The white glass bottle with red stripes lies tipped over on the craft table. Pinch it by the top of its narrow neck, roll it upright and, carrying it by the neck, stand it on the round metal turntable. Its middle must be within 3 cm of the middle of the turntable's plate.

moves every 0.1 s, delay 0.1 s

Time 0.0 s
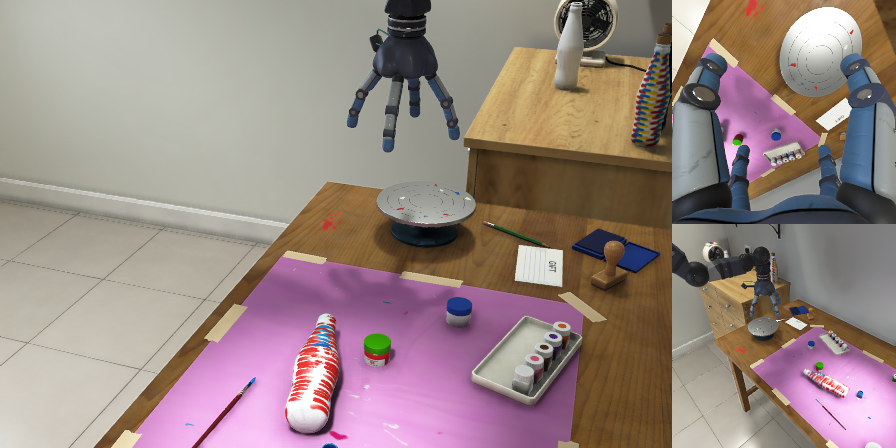C528 R528608547500600500594500467150t500414647i586500647m500586647r414500647e473552585

hold
Ri503500499r497500499
Ri511500495r489500495
Ri517500491r483500491
Ri521500487r479500487
Ri517500489r483500489
Ri511500492r489500492
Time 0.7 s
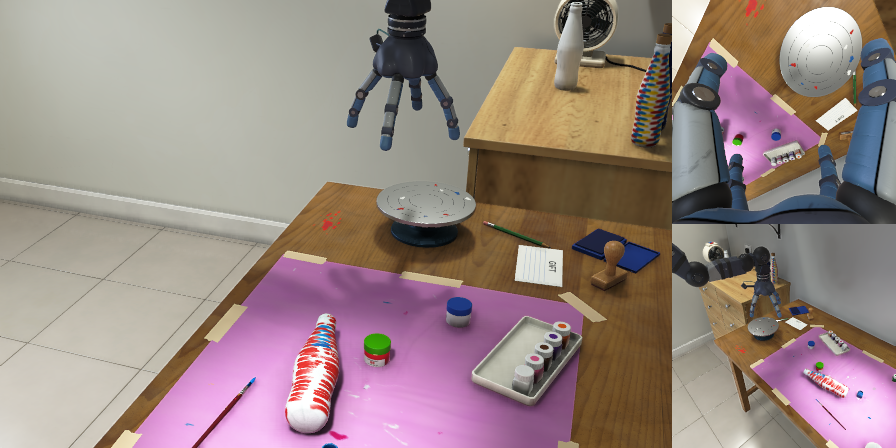C528 R528608547500600500594500466150t500414647i604500637m500586647r396500637e473552585

Ri507500494r493500494
Ri504500496r496500496
hold
B500502496
B502507487
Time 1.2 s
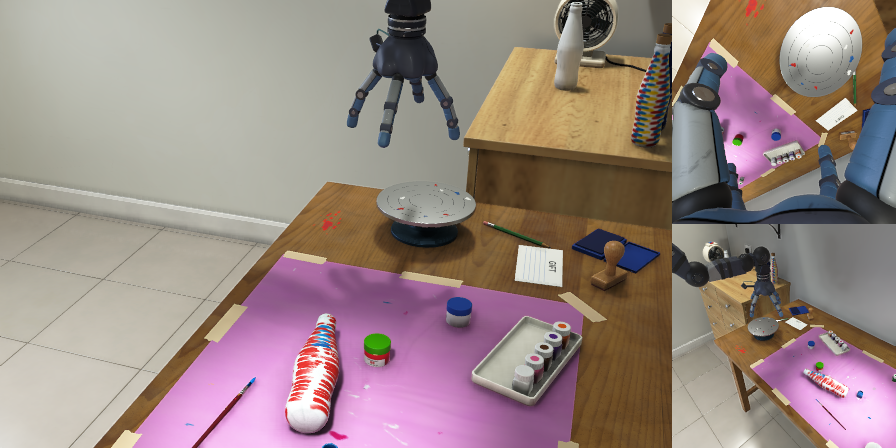C528 R528608547500600500594500466150t500414647i614500629m500586647r386500629e473552585

B504515474
B505522461
B507528450
B509533440
B510537432
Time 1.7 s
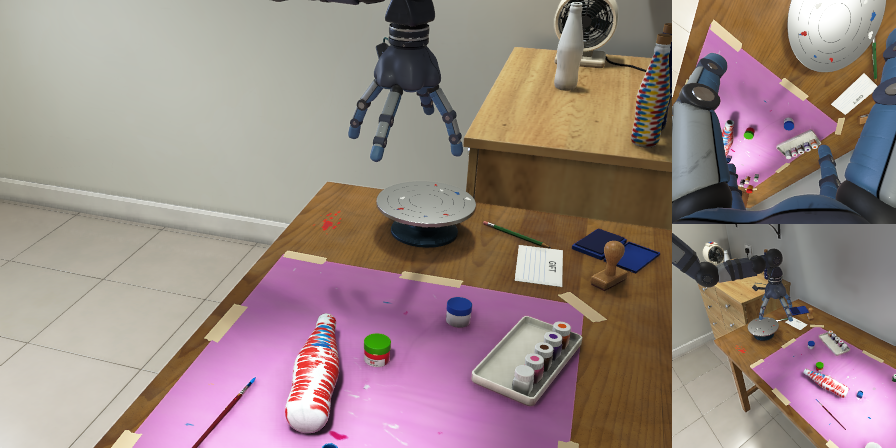C528 R527608528500600500589500454150t500414647i614500629m500586647r386500629e477552575

B511540427
B511542425
B512542424
B511541425
B511538429
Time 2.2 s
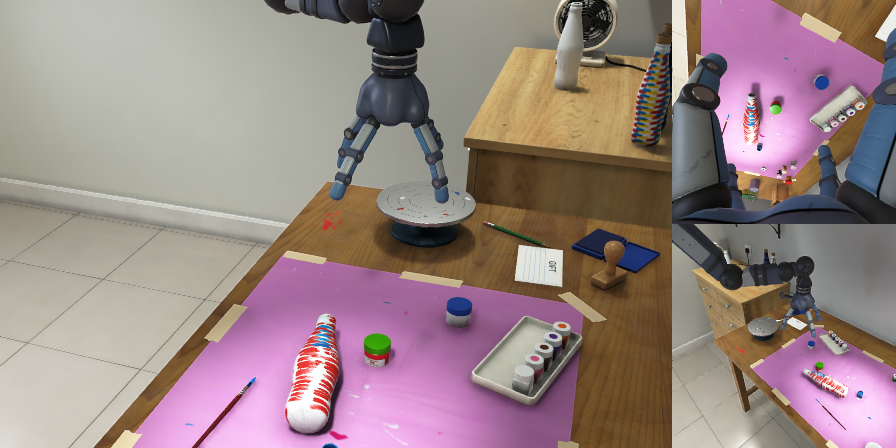C528 R517608491500600500573500432150t500414647i614500629m500586647r386500629e482552550

B510535436
B508530445
B506524456
B504518467
B503511480
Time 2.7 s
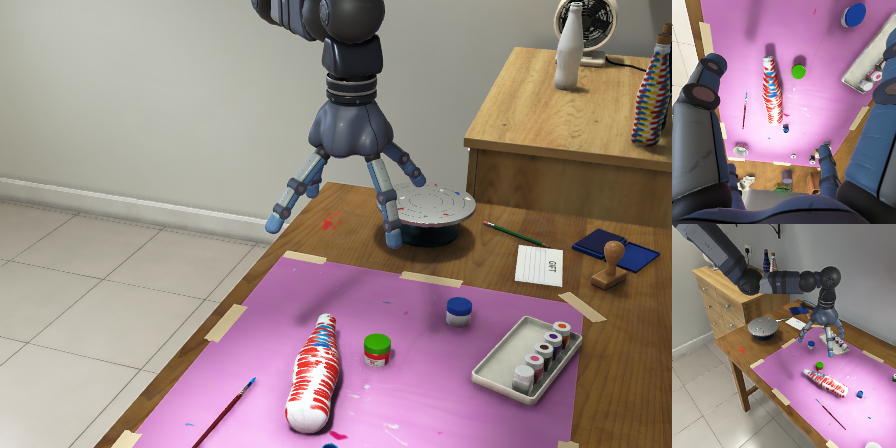C528 R503608465500600500557500418150t500414647i614500629m500586647r386500629e481552529

B501504492
hold
hold
hold
Rt500501500
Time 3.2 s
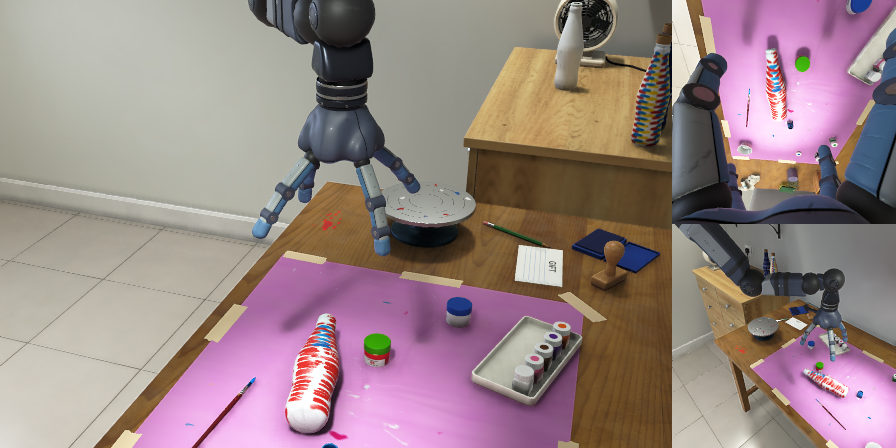C528 R501608463500600500555500416150t500414647i614500629m500586647r386500629e480552526

R499503503500498500500t500504500m500496500
R499507506499495500500t500507500m500493500
R498511510498491499500t500509500m500490500
R497515512498488499500t500510500m500490500
R496518516497485499500t500509500m500490500
R496520517496483499500t500507500m500490500
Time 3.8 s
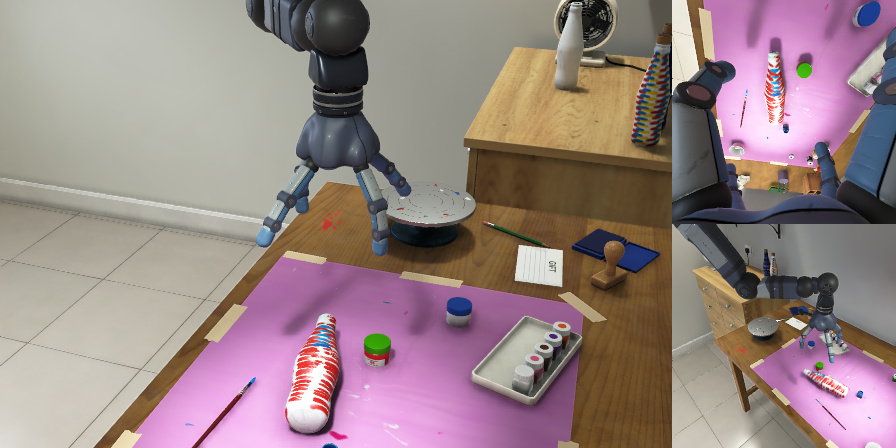C528 R500613466501600498565498424135t500425647i614500629m500575647r386500629e479556531

R496522517496483499500t500505500m500489500
R496522515496483500500t500505500m500489500
R496522514495484500500t500506500m500489500
R497523512495484501500t500507500m500489500
R498525510494484502500t500508500m500489500
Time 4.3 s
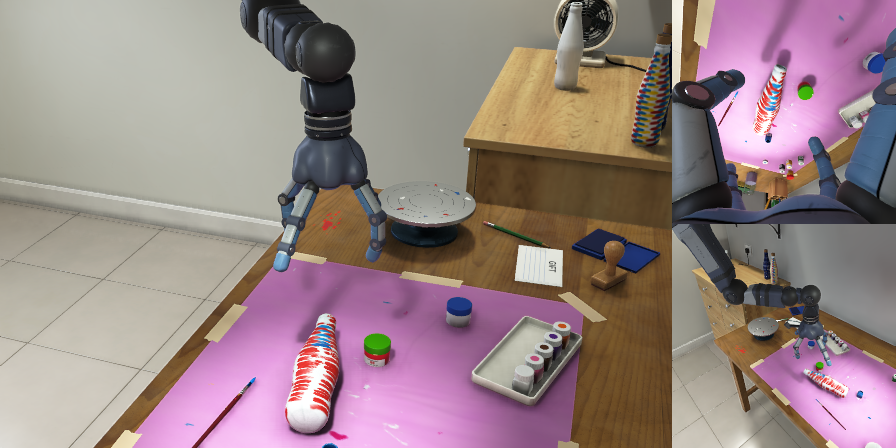C528 R498624474504600491585492448109t500435647i614500629m500559647r386500629e475563544

R497526508493484503500t500508500m500489500
R497526508493485505500t500508500m500488500
R498524505492486506500t500508500m500488500
R498520502493488506500t500507500m500488500
R499516501494490506500t500508500m500488500
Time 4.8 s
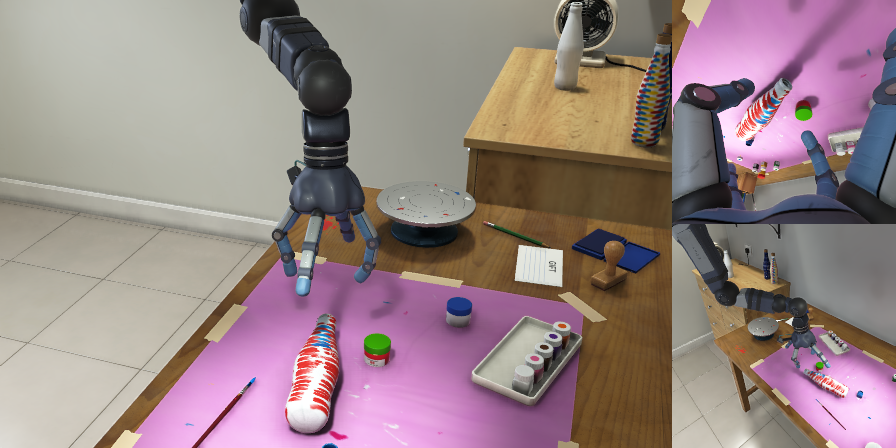C528 R497638478501598480597494476080t500447647i614500629m500543647r386500629e474566553

R500510498495493505500t500510500m500494500
R500506500497495503500t500511500m500494500
Rt500511500m500496500
R500501500t500511500
Rt500506499
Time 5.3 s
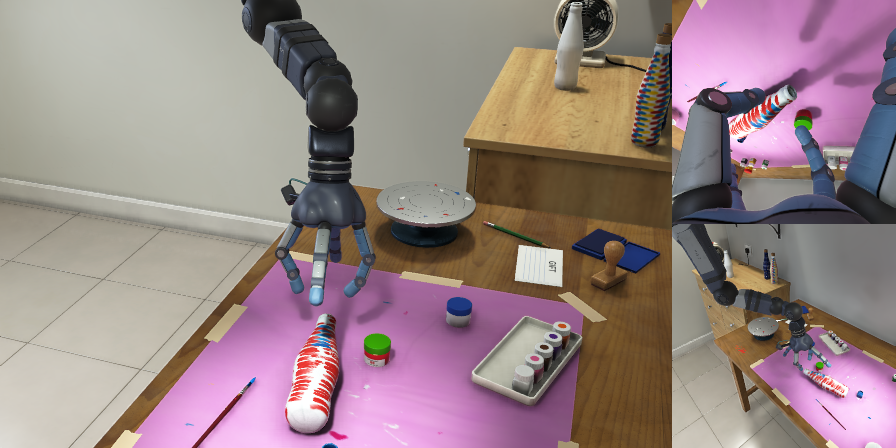C528 R497643478497596473599500488053t500462647i614500629m500531647r386500629e475566555

Rt500503499m500499499
R500501500t500503500
R500506498
R499513495500501501500
R499519493
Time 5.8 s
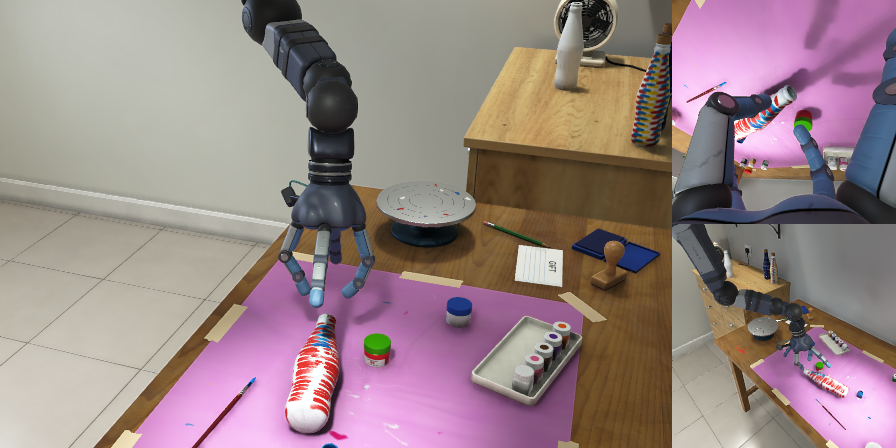C528 R497644478497596473599500488043t500470647i614500629m500529646r386500629e475566554

R499523493
R499521494
R499515496
R500510497
R499508498
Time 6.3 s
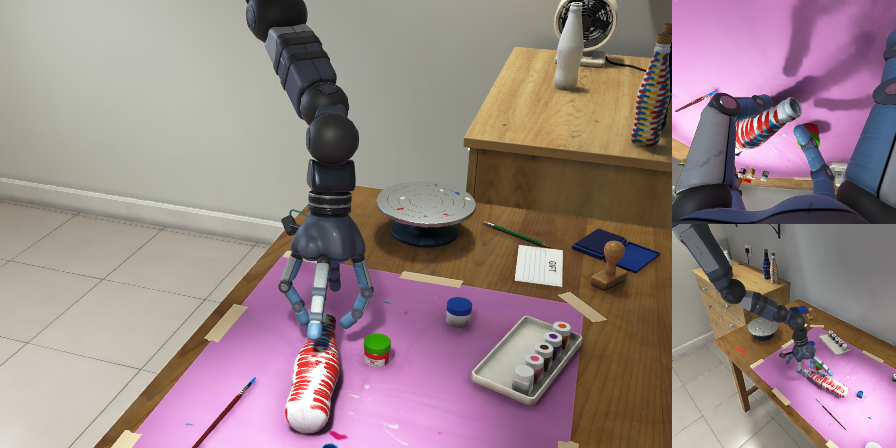C528 R496654475496596473599500487042t500471647i614500629m500529646r386500629e478563547

R500504498
R500502500
hold
hold
R500500499t500502500m500499501
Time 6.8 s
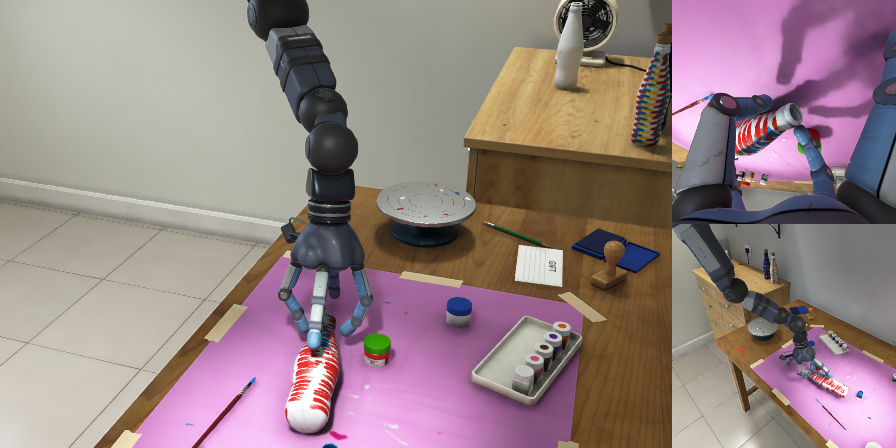C528 R496657474496596473599500487042t500471647i614500629m500529646r386500629e478563545

R500501499t500506500m500496501
hold
Rt500506500m500494500
Rt500506500m500494500
Rt500506500m500494500
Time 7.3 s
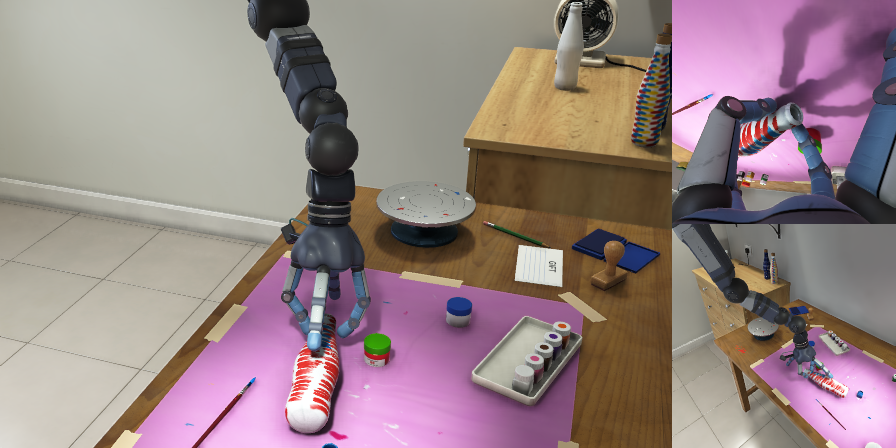C528 R496657474496596473599500487031t500478647i614500629m500524647r386500629e478562544

Rt500506500m500494500
Rt500501499m500497499
Rt500509495i499500501m500485492r501500501
Rt500517490i497500503m500473484r503500503
R501499501499500500500t500524486i495500504m500467478r505500504
R501494501i494500505m500468479r506500505
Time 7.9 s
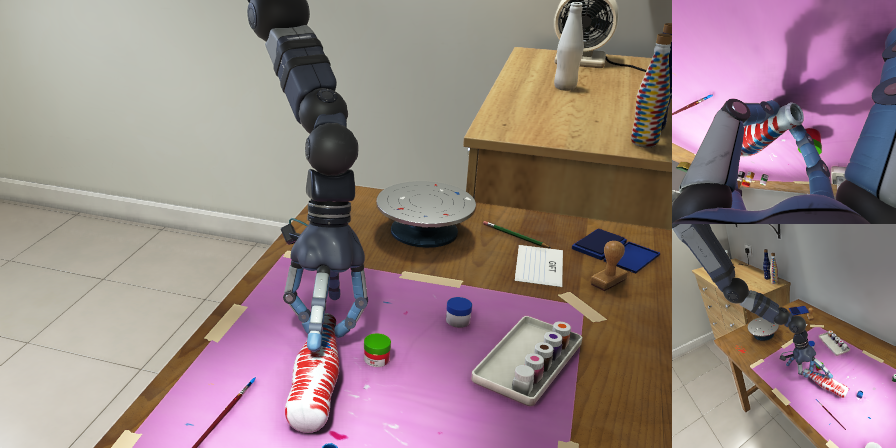C528 R496657474496596473599500487022t500482646i613500630m500519646r387500630e478562544

R501489503499500501500i494500505r506500505
R501481503497499502500i494500505r506500505
R501470504495499502500i493500505r507500505
R500463503494499502500i493500504m500468480r507500504
R500459498493499502500i493500504r507500504
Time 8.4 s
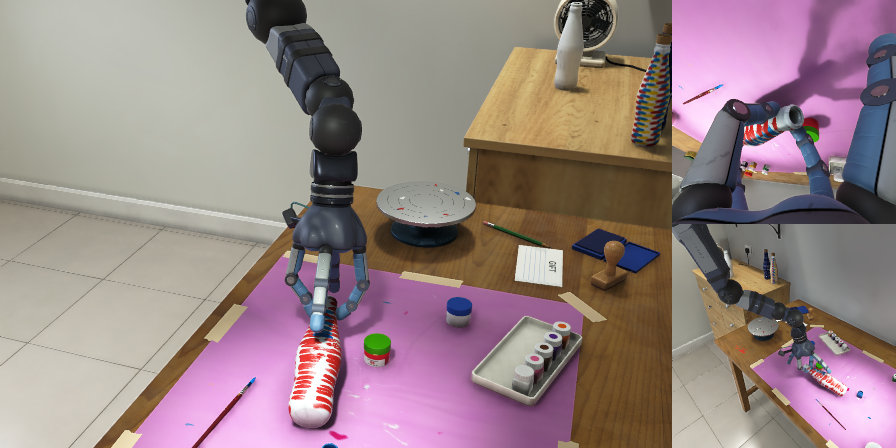C528 R496648475494595468599502488021t500483646i605500637m500519646r395500637e477565552

R499459490492499501500i493500504r507500504
R498461483492498501500i493500504r507500504
R497465475492498502500
R497470468491497502500i494500503m498468480r506500503
R496477464493497501500
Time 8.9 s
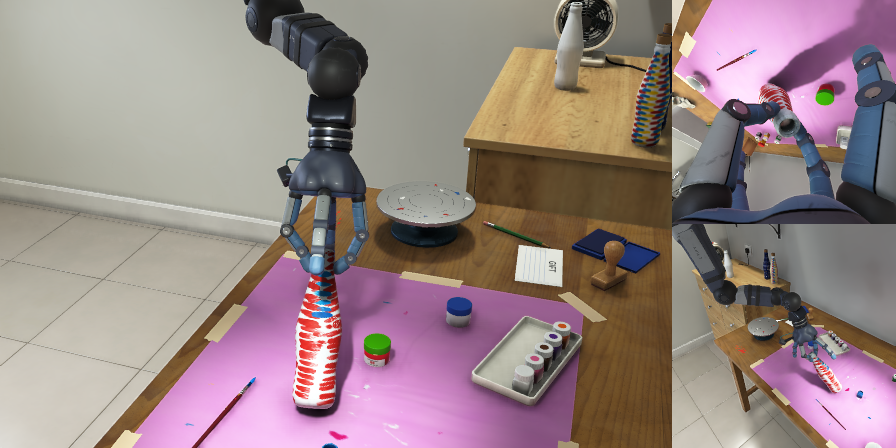C528 R495627469494589455600503491021t500483646i595500643m501519646r405500643e477566555

R494483461495496500500
R495488459498496500500
R495493462503496499500
R497496467508496498500
R496499474511496499500
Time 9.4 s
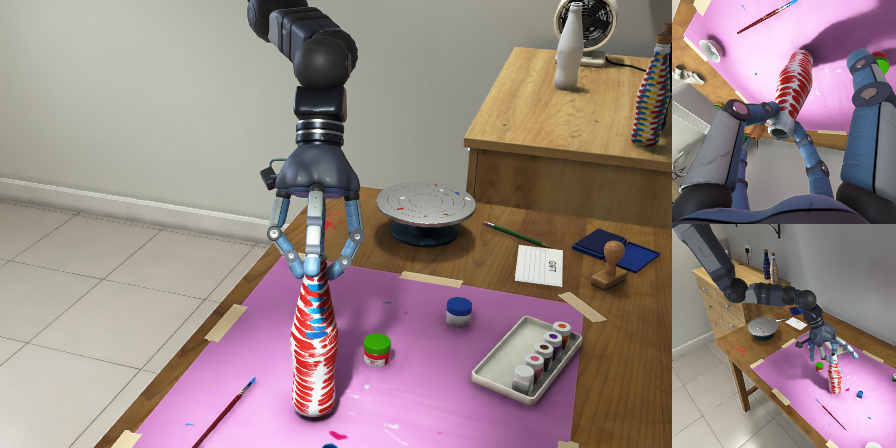C528 R493619448497587450600502498021t500483646i591500644m499519646r409500644e478561542

R497500480512497499500
R498500485510498499500i499500501m502468480r501500501
R498500490506499499500
R499500495503499499500
hold
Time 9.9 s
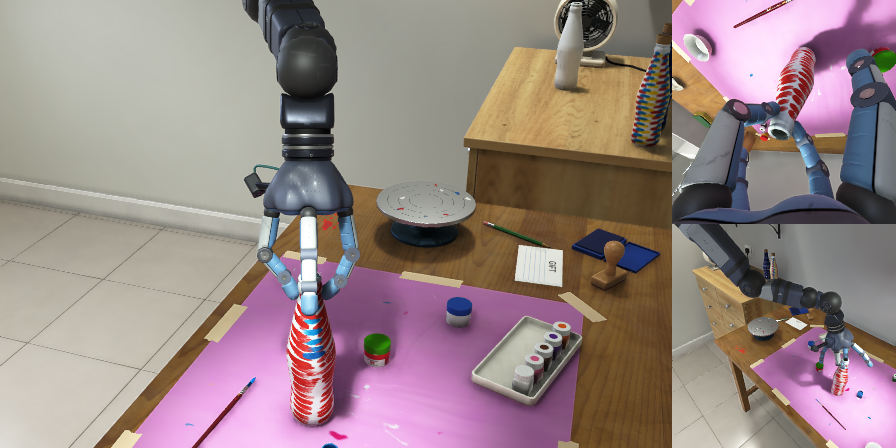C528 R492619438501594466600500503021t500483646i590500645m500519646r410500645e478551524

R500500500
hold
hold
R500499500
R500497500500499500500
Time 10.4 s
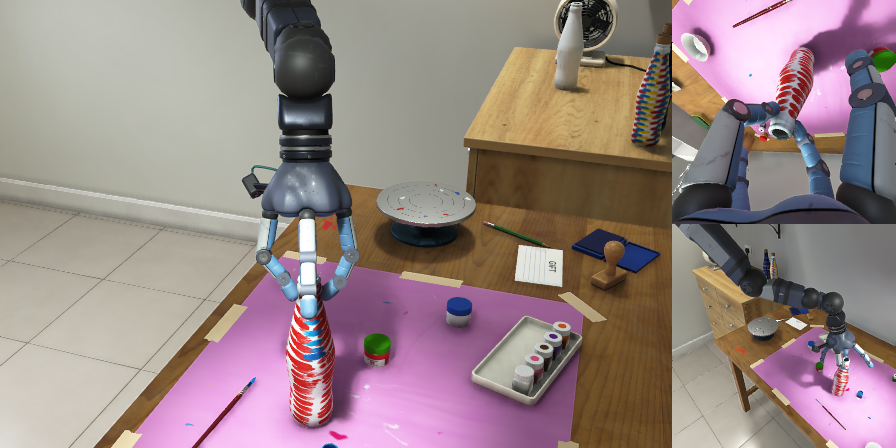C528 R491619438501595467600500503021t500483646i590500645m501519646r410500645e478551523

R500492499500498500500m498468480
R500487498500497500500
R501480498500496500500
R501474500500494500500
R503469504500492500500
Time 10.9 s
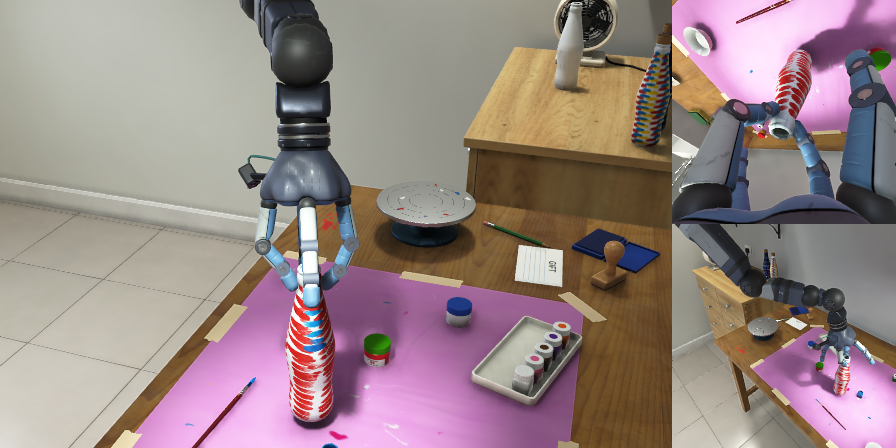C528 R492614438503595468600500508021t500483646i590500645m501519646r410500645e477551523

R505469510500491500500
R509472518500490499500
R511476526500489500500
R513481535500489500500
R515486542500489500500
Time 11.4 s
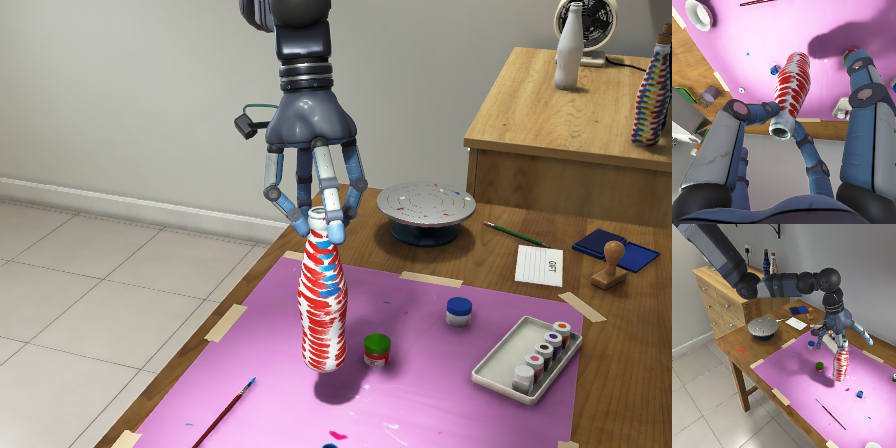C528 R495599445509595469597500525021t500483646i590500645m500519646r410500645e477555528

R519492548500489500500
R519497550500490500500
R516499542501492500500
R512499532501493500500
R511499527500494500500
